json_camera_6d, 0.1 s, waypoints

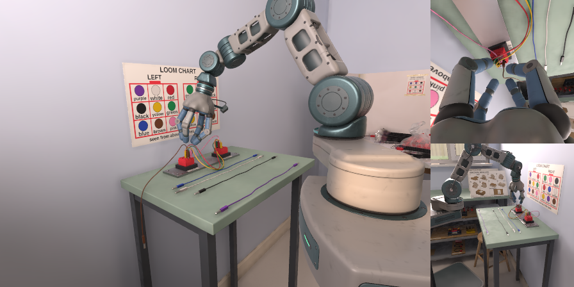R -90 -19 804, -30 95 12, -31 2 -95, 44, tips 0 -39 162, 24 0 158, 0 24 157, -24 0 157. Base. Camera 1120, -4 -98 -22
{"arm": {"position": [-0.090, -0.019, 0.804], "rotation": [0.901, 0.326, -0.285, -0.308, 0.020, -0.951], "gripper": 0.044, "thumb": [0.000, -0.039, 0.162], "index": [0.024, 0.000, 0.158], "middle": [0.000, 0.024, 0.157], "ring": [-0.024, 0.000, 0.157]}, "base": [0.000, 0.000, 0.000]}

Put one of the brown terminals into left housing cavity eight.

{"arm": {"position": [-0.099, -0.038, 0.779], "rotation": [0.837, 0.364, -0.409, -0.441, 0.004, -0.898], "gripper": 0.037, "thumb": [0.000, -0.028, 0.159], "index": [0.024, 0.000, 0.158], "middle": [0.000, 0.024, 0.158], "ring": [-0.024, 0.000, 0.157]}, "base": [0.000, 0.000, 0.000]}
